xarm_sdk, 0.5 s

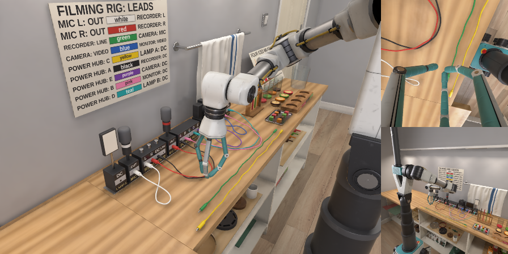R 393 -17 82, 2 8 -100, -97 25 0, 12, tips 0 -24 199, 6 3 199, -5 3 199. Base. Camera 48 555 600, 52 -72 -46, -81 -59 0
arm.set_servo_cartesian([392.8, -17.2, 82.2, 180.0, 4.7, -104.6])
arm.set_gripper_position(60)
arm.move_thumb(0.0, -24.1, 199.4)
arm.move_index(6.4, 2.8, 199.3)
arm.move_middle(-5.5, 3.4, 199.2)
base.move(0.0, 0.0, 0.0)

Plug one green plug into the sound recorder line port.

arm.set_servo_cartesian([355.7, 39.2, 58.0, 179.7, 0.1, -90.0])
arm.set_gripper_position(57)
arm.move_thumb(0.0, -24.3, 199.4)
arm.move_index(5.9, 2.8, 199.2)
arm.move_middle(-5.1, 3.7, 199.1)
base.move(-0.1, 0.0, 0.0)
